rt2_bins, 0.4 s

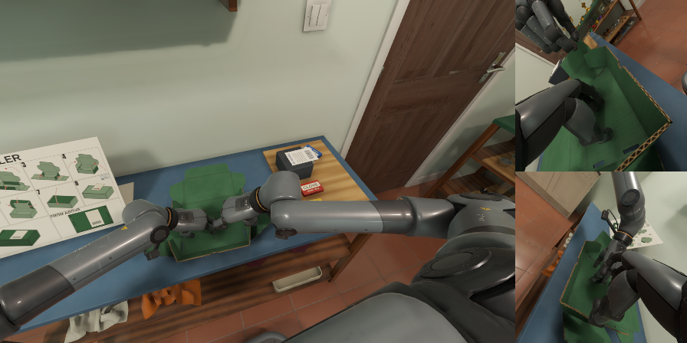R 434 -86 891, 22 2 -98, 33 94 9, 29, tips 17 15 108, 27 78 109, 6 44 75, -13 40 67. L 499 23 800, 19 -4 -98, 5 100 -3, 46, tips 16 -18 123, 27 -83 124, 6 -78 124, -13 -41 63. Base. Camera 121 -30 1447, 64 -25 -73, -37 -93 0

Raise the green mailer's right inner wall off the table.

0 89 145 87 104 107 144 179 128 128 128 128 128 128 128 128 128 128 128 128 128 128 128 128 128 128 136 128 128 128 128 128 128 128 128 128 128 128 128 128 128 128
